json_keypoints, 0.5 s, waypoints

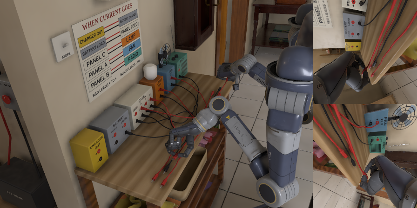R 400 -405 59, 0 -69 -72, 100 0 0, 2, tips 18 35 106, 18 58 108, 6 45 63, -10 43 56, -22 42 51. L 403 233 60, 1 69 -72, -100 1 -1, 1, tips 18 -35 106, 19 -58 108, 6 -45 62, -10 -43 56, -22 -42 50. Base. Camera 61 919 757, 43 -74 -52, -88 -46 -7
{"right": {"points": [399.8, -322.6, 145.7, 389.2, -405.3, 58.8, 410.7, -405.4, 58.9], "thumb": [18.3, 34.8, 106.4], "index": [18.4, 57.6, 107.6], "middle": [6.4, 45.1, 62.5], "ring": [-9.9, 43.2, 55.5], "little": [-21.9, 42.0, 51.1]}, "left": {"points": [401.3, 150.2, 146.8, 392.4, 233.1, 59.8, 413.8, 232.9, 60.1], "thumb": [18.4, -35.1, 106.1], "index": [18.5, -58.0, 107.6], "middle": [6.2, -45.1, 62.2], "ring": [-9.8, -43.0, 55.9], "little": [-21.9, -42.0, 50.4]}, "base": [0.0, 0.0, 0.000]}

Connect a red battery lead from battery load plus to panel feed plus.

{"right": {"points": [350.9, -281.5, 179.7, 353.6, -378.8, 108.9, 373.4, -376.3, 109.0], "thumb": [20.1, 53.4, 94.8], "index": [22.4, 39.7, 95.7], "middle": [6.4, 44.3, 63.2], "ring": [-10.0, 43.4, 55.3], "little": [-21.2, 41.2, 51.0]}, "left": {"points": [349.2, 139.3, 171.3, 347.5, 235.7, 99.1, 367.6, 233.9, 99.1], "thumb": [19.9, -54.6, 93.6], "index": [22.5, -39.5, 95.1], "middle": [6.2, -45.1, 62.1], "ring": [-10.0, -42.8, 55.8], "little": [-21.5, -42.0, 50.3]}, "base": [0.2, 0.0, 0.000]}
